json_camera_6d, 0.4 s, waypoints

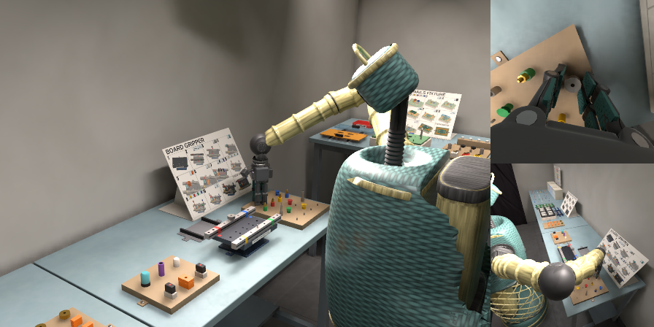R 58 145 1944, -1 95 32, -21 -31 93, 32. Base. Camera 783, 0 -95 -32
{"arm": {"position": [0.058, 0.145, 1.944], "rotation": [-0.978, 0.060, -0.201, -0.210, -0.313, 0.926], "gripper": 0.032}, "base": [0.000, 0.000, 0.000]}

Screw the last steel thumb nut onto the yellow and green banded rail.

{"arm": {"position": [0.058, 0.143, 1.944], "rotation": [-0.980, 0.056, -0.190, -0.198, -0.313, 0.929], "gripper": 0.000}, "base": [0.000, 0.000, 0.000]}
